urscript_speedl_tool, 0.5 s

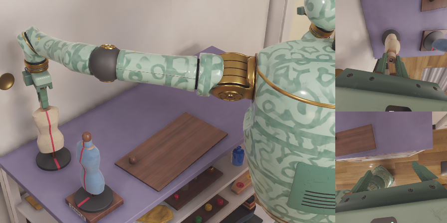R 419 850 1402, -30 92 24, 62 0 78, 110. L -381 930 1280, 0 100 -1, 46 0 -89, 23. Base. Camera 1173, 0 60 80, 100 0 0

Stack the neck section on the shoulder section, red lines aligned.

speedl(in_tool([0.000, 0.000, 0.000, 0.00, 0.00, 0.00]), a=5) # right
rq_move(0) # right
speedl(in_tool([-0.001, 0.000, 0.021, 0.00, 0.00, 0.00]), a=5) # left
rq_move(221) # left
set_base([0.000, 0.000, 0.000])
